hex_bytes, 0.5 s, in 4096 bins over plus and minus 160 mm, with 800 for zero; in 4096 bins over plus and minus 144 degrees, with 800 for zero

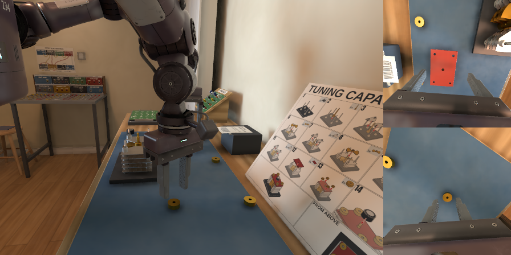R -26 238 373, 0 100 0, -72 0 -69, 40. L -21 190 694, 0 100 -1, -98 -1 -18, 96. Base. Camera 1148, 1 29 96, 100 -4 0

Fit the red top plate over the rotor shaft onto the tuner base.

7FF80A801800800800A3D76878A957800800800207800800800
